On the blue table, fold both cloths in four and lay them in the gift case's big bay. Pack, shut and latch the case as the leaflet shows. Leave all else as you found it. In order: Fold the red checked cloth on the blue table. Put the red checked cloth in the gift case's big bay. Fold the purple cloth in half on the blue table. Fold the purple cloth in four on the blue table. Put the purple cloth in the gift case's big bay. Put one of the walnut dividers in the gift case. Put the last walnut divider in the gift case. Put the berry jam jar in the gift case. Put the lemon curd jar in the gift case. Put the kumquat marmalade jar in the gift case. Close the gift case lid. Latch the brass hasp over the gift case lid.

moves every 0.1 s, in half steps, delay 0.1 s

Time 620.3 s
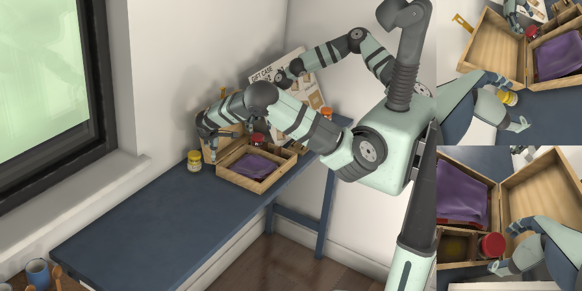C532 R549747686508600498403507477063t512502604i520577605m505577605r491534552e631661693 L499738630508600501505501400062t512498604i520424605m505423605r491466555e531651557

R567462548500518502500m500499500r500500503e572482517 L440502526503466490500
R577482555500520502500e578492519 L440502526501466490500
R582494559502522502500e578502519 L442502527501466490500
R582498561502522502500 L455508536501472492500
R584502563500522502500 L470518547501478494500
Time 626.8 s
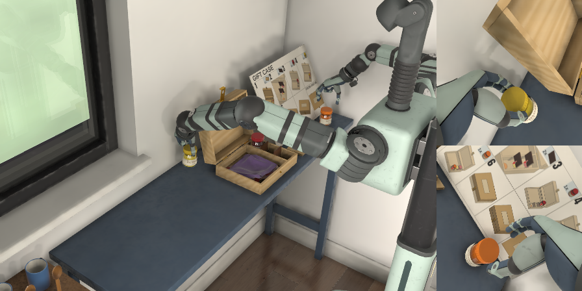C532 R621748742500600500407500538063t512502604i520577605m505576605r491534555e698686694 L483742641518598509541500409040t512488604i520435605m505435605r491464547e527664566

L564468448500512498500e509448443
L582478454500516498500
L591484462500520500500t502481497i499510499m501508498
L591486467500520500500
L587492488498516498500
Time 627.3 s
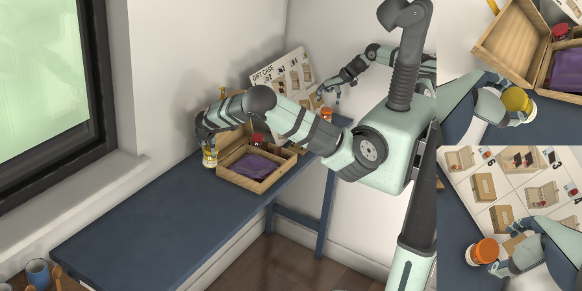C532 R621748742500600500408500538063t512502604i520577605m505576605r491534555e698687694 L503736630519598506528500404040t512487604i520435606m505435605r491464547e530652554

L581496513498514498500t502482497i498509498
L576500541500514500500t502483497m500507498
L572502562500514500500t502484497
L571506570500512498500t502483497
L569506572500510500500t502481497i499510499m500508498
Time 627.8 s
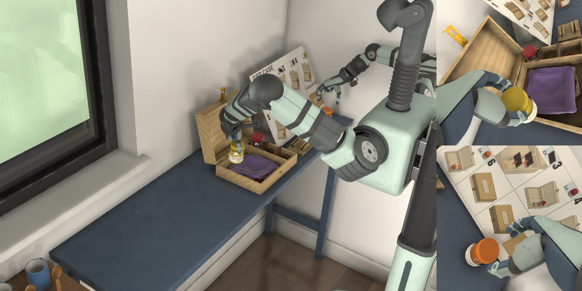C532 R621748742500600500408500538063t512502604i520577605m505576605r491534555e698686694 L524737640520598502515499401040t513488605i519435605m506435605r491464547e534647558

L569504570500510500500t502479496
L569504570502510500500
L567506570502512500500t502480496i499511498
L565504568502510500500t502481496e520522562
L558506561500508500500i499510498e519524556
